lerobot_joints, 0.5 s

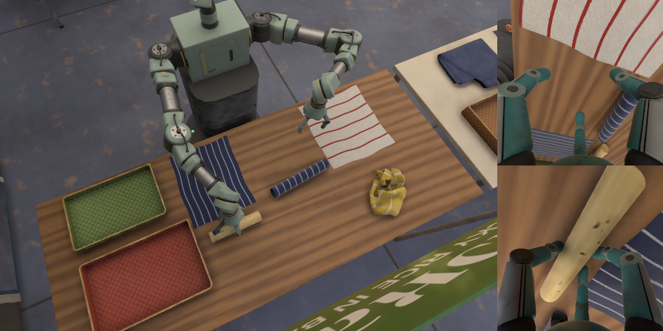R joints 91 14 -107 38 124 -84 -133, 717 -202 26, 19 0 -98, -98 -1 -19, 43, tips 0 -36 147, 20 17 144, -19 17 144. L joints 94 52 -85 110 -125 120 68, 463 264 119, 0 0 -100, 65 76 0, 99, tips 0 58 147, 50 -29 147, -50 -29 147. Torso joints 253. Base. Camera 933 -242 1203, -34 16 -93, 41 91 1
{"right_j1.pos": 91.5, "right_j2.pos": 14.3, "right_j3.pos": -107.4, "right_j4.pos": 37.9, "right_j5.pos": 123.9, "right_j6.pos": -83.6, "right_j7.pos": -132.9, "right_grip.pos": 30, "right_thumb_x.pos": 0.0, "right_thumb_y.pos": -36.1, "right_thumb_z.pos": 146.6, "right_index_x.pos": 19.6, "right_index_y.pos": 17.4, "right_index_z.pos": 143.8, "right_middle_x.pos": -19.5, "right_middle_y.pos": 17.4, "right_middle_z.pos": 144.0, "left_j1.pos": 94.4, "left_j2.pos": 51.7, "left_j3.pos": -84.8, "left_j4.pos": 110.1, "left_j5.pos": -125.3, "left_j6.pos": 119.6, "left_j7.pos": 67.9, "left_grip.pos": 70, "left_thumb_x.pos": 0.0, "left_thumb_y.pos": 57.8, "left_thumb_z.pos": 146.8, "left_index_x.pos": 50.2, "left_index_y.pos": -28.6, "left_index_z.pos": 147.0, "left_middle_x.pos": -49.9, "left_middle_y.pos": -28.7, "left_middle_z.pos": 146.7, "t1.pos": 253.2, "forward.pos": 0.0, "left.pos": 0.0, "turn_left.pos": 0.0}

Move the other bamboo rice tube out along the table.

{"right_j1.pos": 97.7, "right_j2.pos": 20.9, "right_j3.pos": -111.1, "right_j4.pos": 54.7, "right_j5.pos": 125.9, "right_j6.pos": -84.4, "right_j7.pos": -123.8, "right_grip.pos": 19, "right_thumb_x.pos": 0.0, "right_thumb_y.pos": -20.4, "right_thumb_z.pos": 142.2, "right_index_x.pos": 13.8, "right_index_y.pos": 7.9, "right_index_z.pos": 140.7, "right_middle_x.pos": -13.9, "right_middle_y.pos": 8.0, "right_middle_z.pos": 141.0, "left_j1.pos": 94.2, "left_j2.pos": 51.8, "left_j3.pos": -84.7, "left_j4.pos": 110.3, "left_j5.pos": -125.3, "left_j6.pos": 119.4, "left_j7.pos": 68.1, "left_grip.pos": 70, "left_thumb_x.pos": 0.0, "left_thumb_y.pos": 58.0, "left_thumb_z.pos": 146.8, "left_index_x.pos": 50.6, "left_index_y.pos": -28.7, "left_index_z.pos": 147.0, "left_middle_x.pos": -50.3, "left_middle_y.pos": -28.8, "left_middle_z.pos": 146.7, "t1.pos": 254.8, "forward.pos": 0.1, "left.pos": -0.2, "turn_left.pos": 0.0}
